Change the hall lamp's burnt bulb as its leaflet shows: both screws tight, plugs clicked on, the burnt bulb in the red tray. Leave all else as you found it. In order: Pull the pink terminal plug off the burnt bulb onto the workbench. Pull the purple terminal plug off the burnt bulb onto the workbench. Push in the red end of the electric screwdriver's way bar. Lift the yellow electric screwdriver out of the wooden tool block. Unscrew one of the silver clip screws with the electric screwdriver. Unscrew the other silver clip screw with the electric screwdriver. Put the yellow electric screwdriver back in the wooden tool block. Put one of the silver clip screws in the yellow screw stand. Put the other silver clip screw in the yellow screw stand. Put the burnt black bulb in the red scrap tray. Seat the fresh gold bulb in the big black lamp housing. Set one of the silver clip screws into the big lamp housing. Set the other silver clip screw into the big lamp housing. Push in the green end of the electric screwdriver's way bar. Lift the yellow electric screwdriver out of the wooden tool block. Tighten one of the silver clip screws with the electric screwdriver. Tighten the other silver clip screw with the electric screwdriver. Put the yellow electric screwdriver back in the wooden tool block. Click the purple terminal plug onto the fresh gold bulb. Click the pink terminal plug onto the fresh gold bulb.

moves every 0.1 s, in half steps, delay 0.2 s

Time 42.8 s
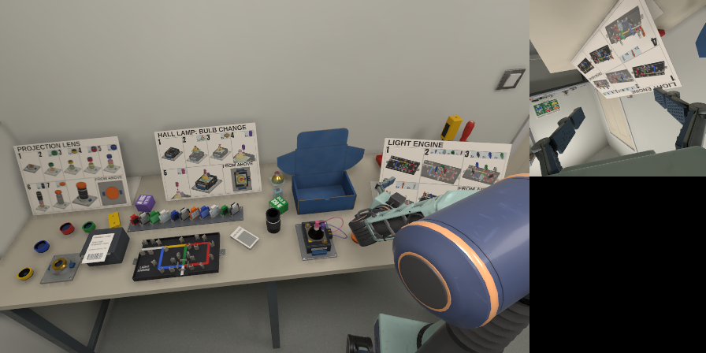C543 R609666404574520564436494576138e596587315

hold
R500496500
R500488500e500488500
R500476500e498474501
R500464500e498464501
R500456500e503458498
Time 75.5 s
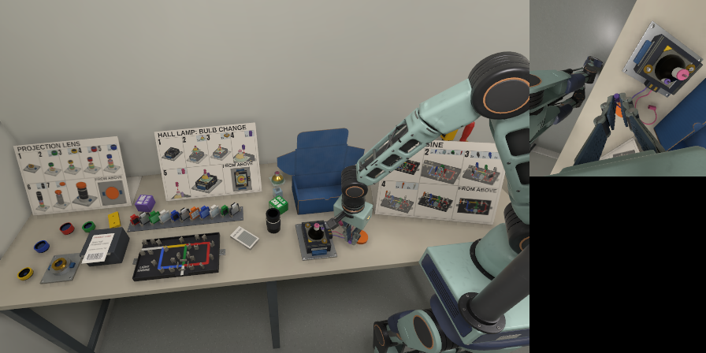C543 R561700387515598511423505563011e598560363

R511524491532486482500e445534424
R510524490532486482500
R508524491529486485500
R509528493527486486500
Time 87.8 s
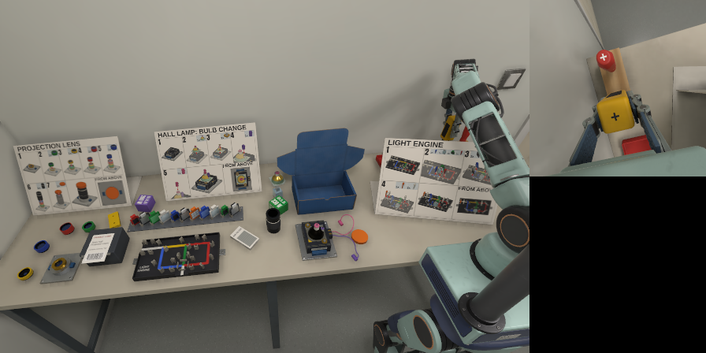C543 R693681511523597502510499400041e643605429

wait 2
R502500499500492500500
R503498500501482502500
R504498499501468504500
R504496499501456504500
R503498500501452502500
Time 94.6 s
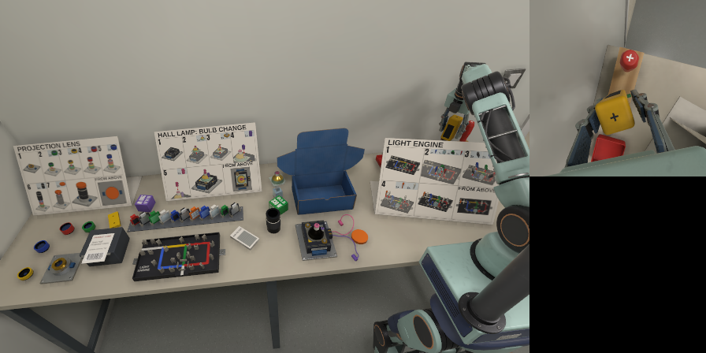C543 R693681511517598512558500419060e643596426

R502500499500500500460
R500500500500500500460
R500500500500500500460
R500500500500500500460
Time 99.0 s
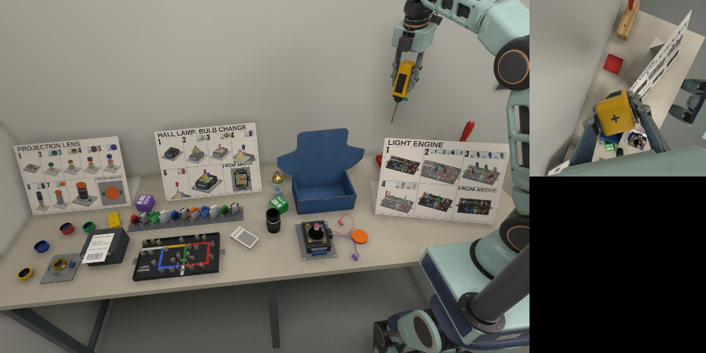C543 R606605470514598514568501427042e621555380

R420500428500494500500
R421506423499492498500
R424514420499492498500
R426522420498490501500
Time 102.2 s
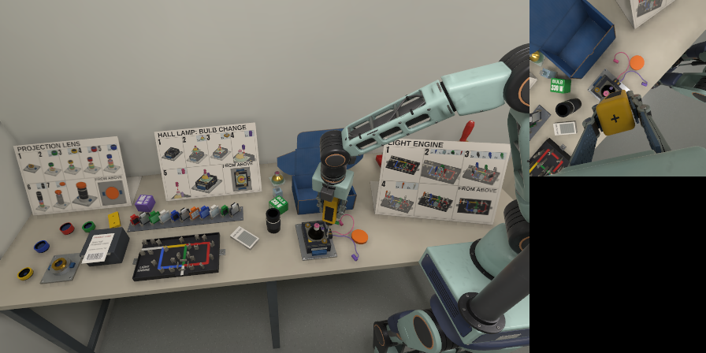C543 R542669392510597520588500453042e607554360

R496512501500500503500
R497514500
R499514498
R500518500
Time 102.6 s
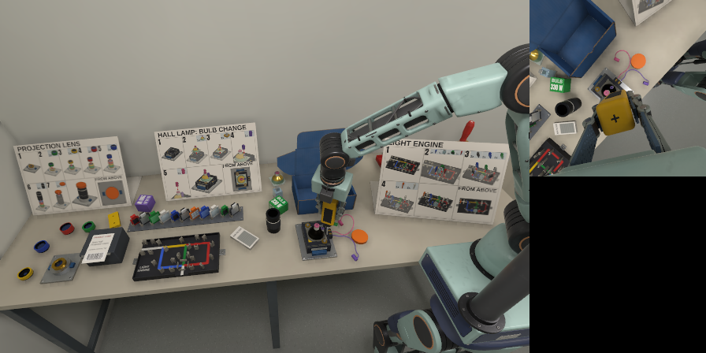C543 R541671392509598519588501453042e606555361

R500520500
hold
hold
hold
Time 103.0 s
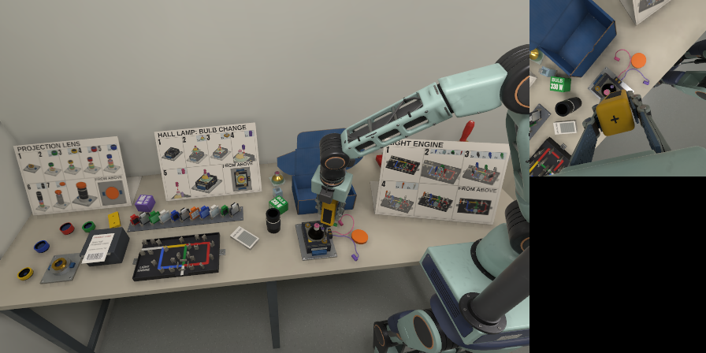C543 R541671392509598519588502453042e605555361

hold
hold
hold
hold
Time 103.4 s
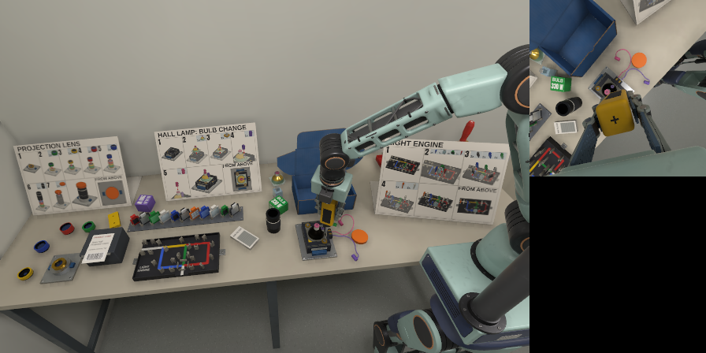C543 R540671392508598520588502453042e605555361

hold
hold
hold
hold
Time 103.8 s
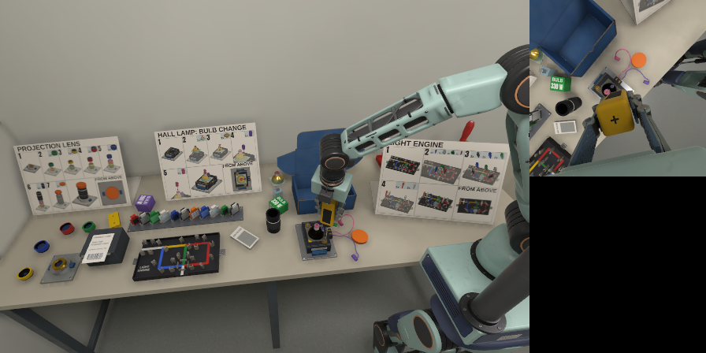C543 R540671392508598519588502453042e605555361

hold
hold
hold
hold
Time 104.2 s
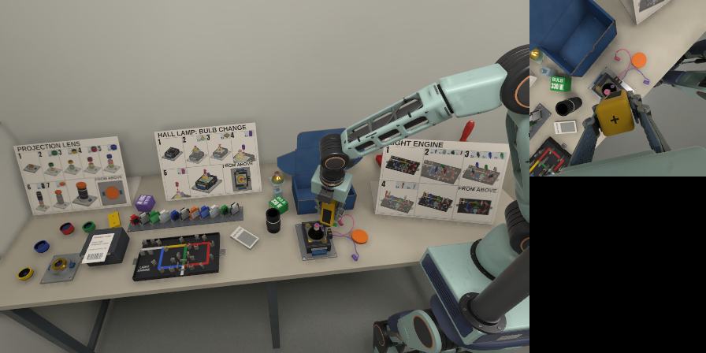C543 R540671392508598520588502453042e605555361

hold
hold
hold
hold
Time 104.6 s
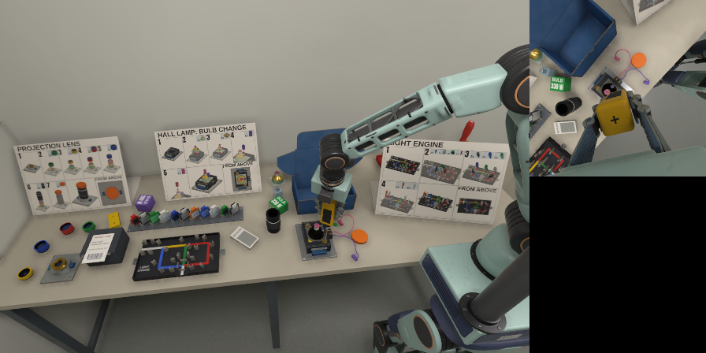C543 R540671392508598520588502453042e605555361

hold
hold
hold
hold
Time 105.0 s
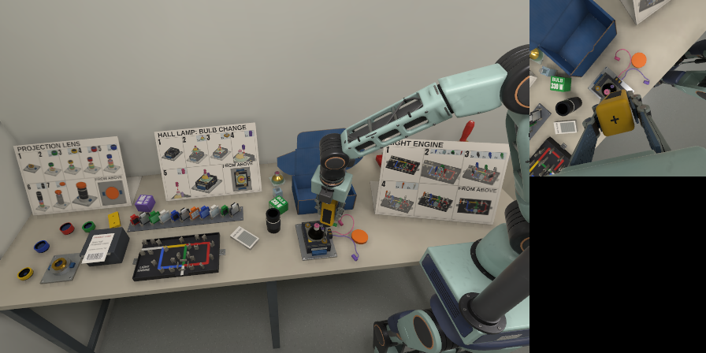C543 R540671392508598520588502453042e605555361

hold
hold
hold
hold
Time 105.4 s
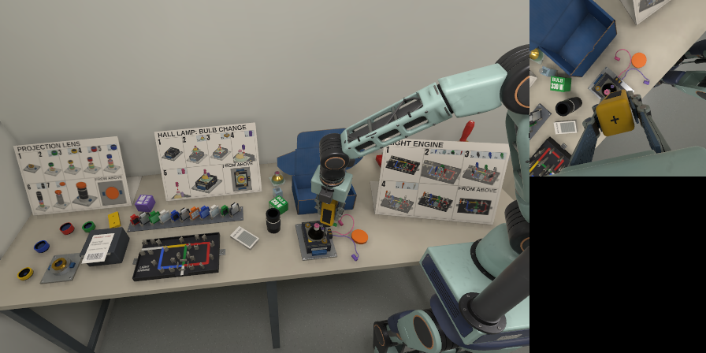C543 R540671392508598520588502453042e605555361

hold
hold
hold
hold
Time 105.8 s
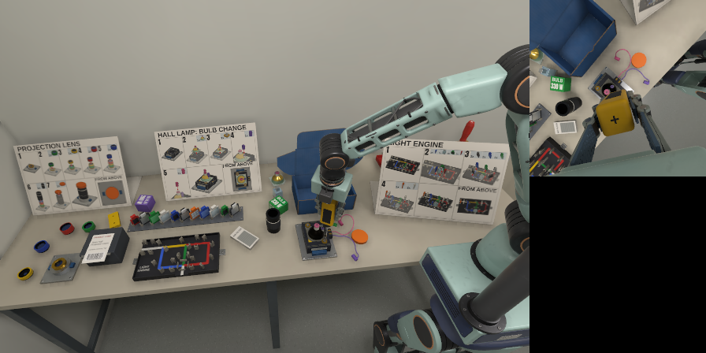C543 R540671392508598519588502453042e605555361

hold
hold
hold
hold
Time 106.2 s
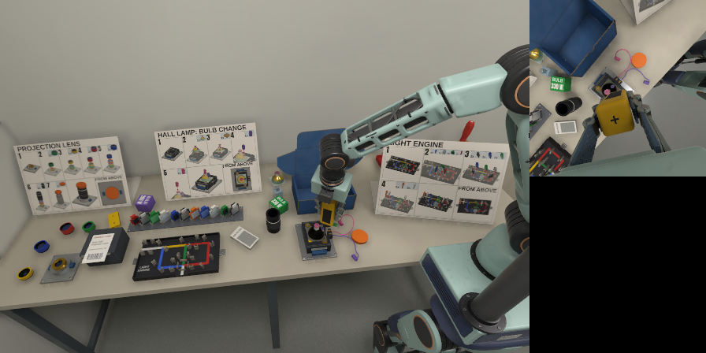C543 R540671392508598520588502453042e605555361

hold
hold
hold
hold
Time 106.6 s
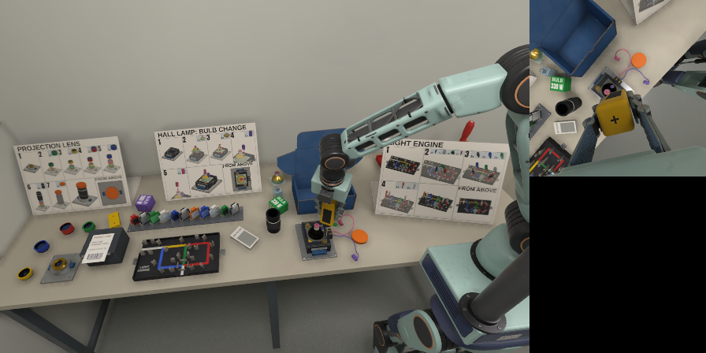C543 R540671392508598520588502453042e605555361

hold
hold
hold
hold
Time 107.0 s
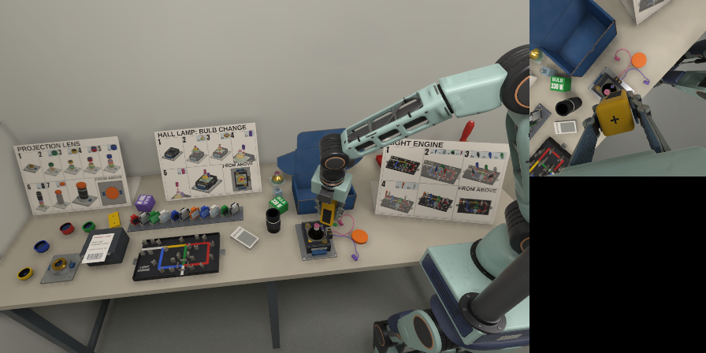C543 R540671392508598520588502453042e605555361

hold
hold
hold
hold
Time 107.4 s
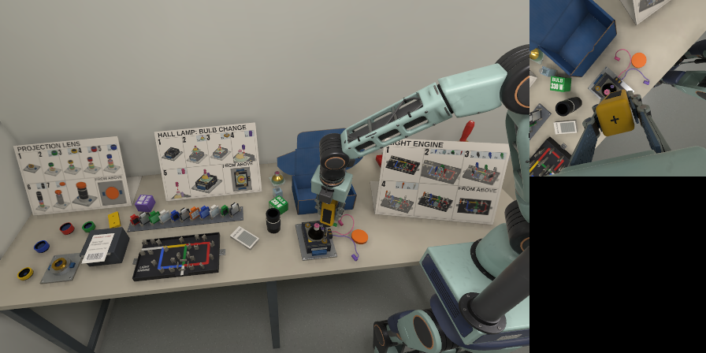C543 R540671392508598520588502453042e605555361

hold
hold
hold
hold
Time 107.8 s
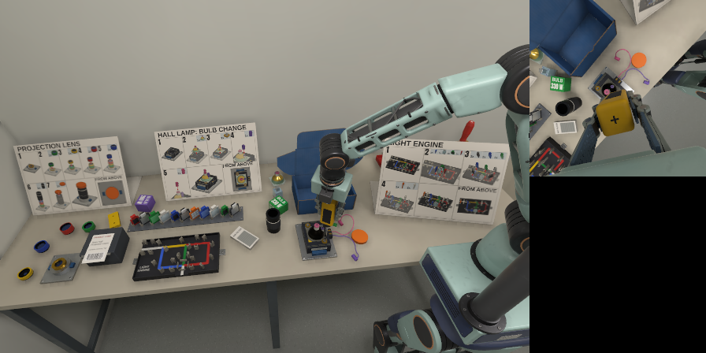C543 R540671392508598519588502453042e605555361

hold
hold
hold
hold
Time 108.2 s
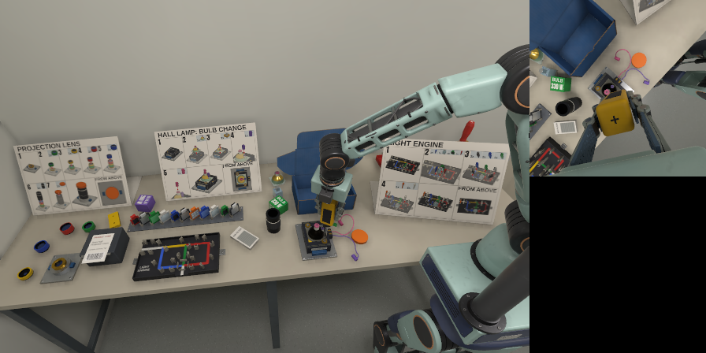C543 R540671392508598520588502453042e605555361

hold
hold
hold
hold
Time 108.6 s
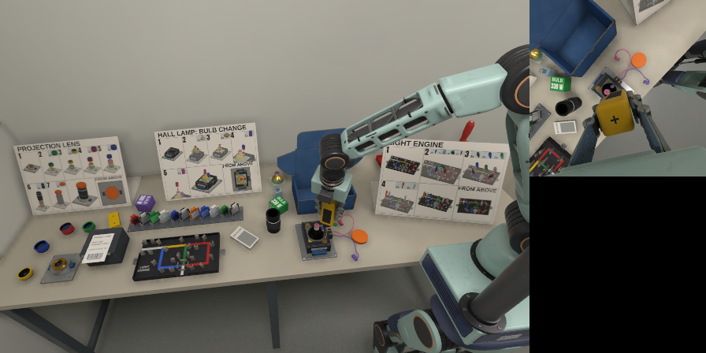C543 R540671392508598519588502453042e605555361

hold
hold
hold
hold
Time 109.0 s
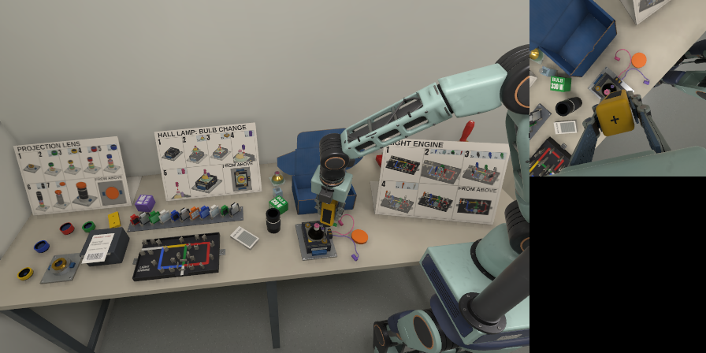C543 R540671392508598520588502453042e605555361

hold
hold
hold
hold
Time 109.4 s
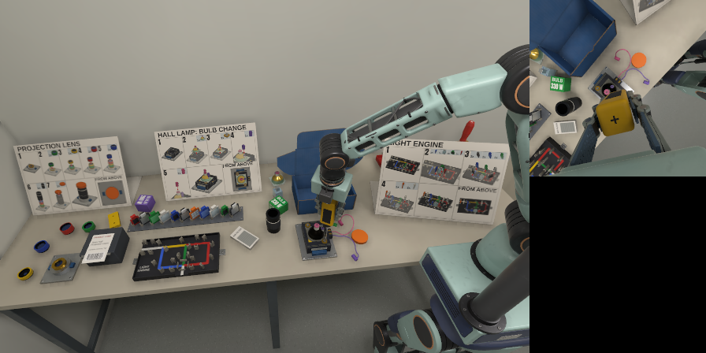C543 R540671392509598519588502453042e605555361

hold
hold
hold
hold
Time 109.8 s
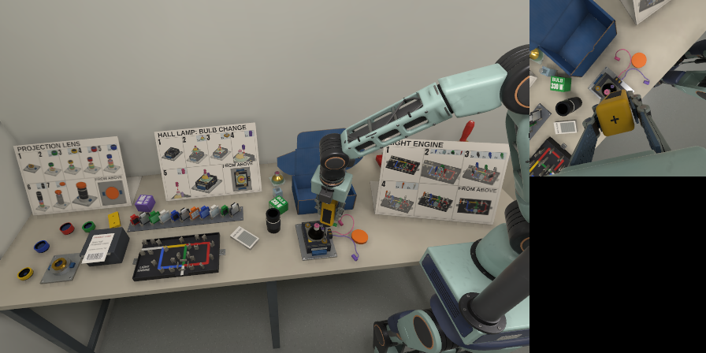C543 R540671392508598520588502453042e605555361

hold
hold
hold
hold
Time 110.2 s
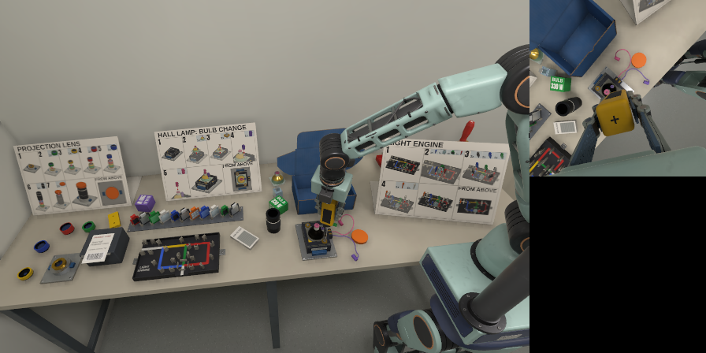C543 R540671392509598520588502453042e605555361

hold
hold
hold
hold
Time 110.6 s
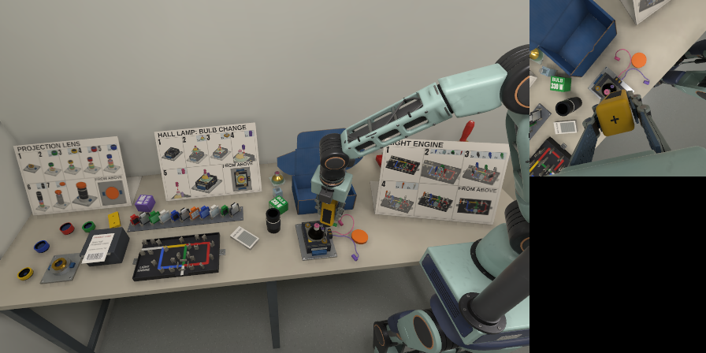C543 R540671392508598520588502453042e605555361

hold
hold
hold
hold
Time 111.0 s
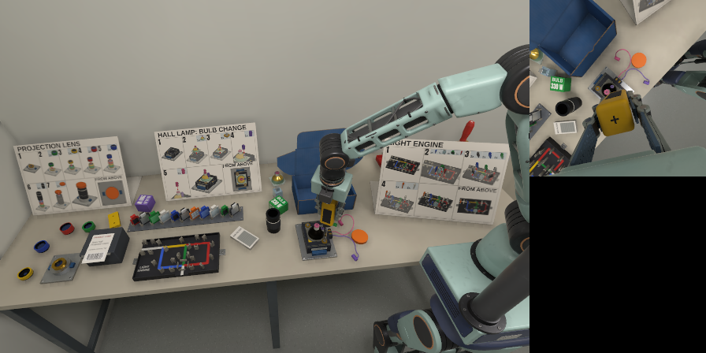C543 R540671392509598520588502453042e605555361

hold
hold
hold
hold
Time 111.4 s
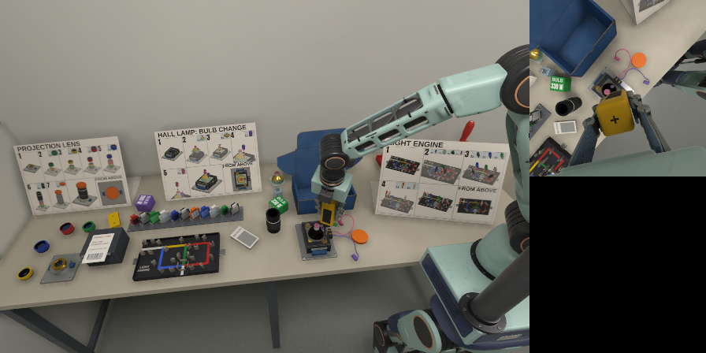C543 R540671392508598519588502453042e605555361

hold
hold
hold
hold
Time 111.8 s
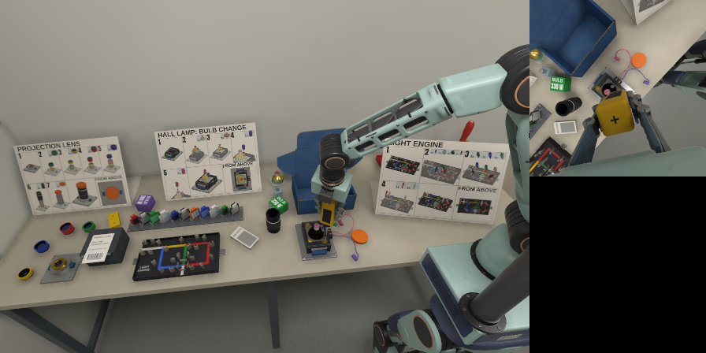C543 R540671392508598520588502453042e605555361

hold
hold
hold
hold
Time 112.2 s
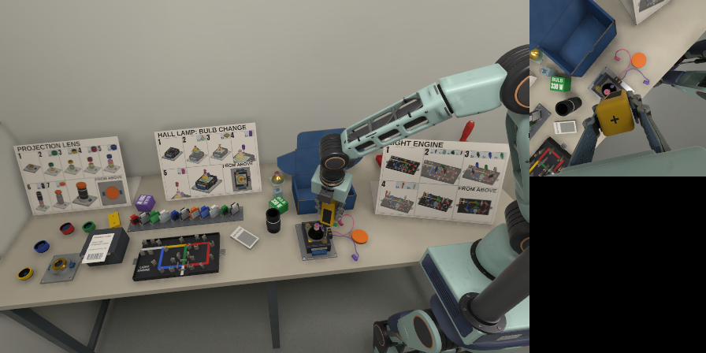C543 R540671392509598519588502453042e605555361

hold
hold
hold
hold
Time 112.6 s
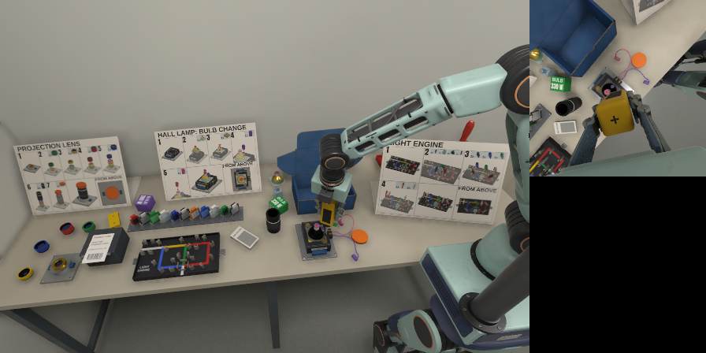C543 R540671392508598520588502453042e605555361

hold
hold
hold
hold
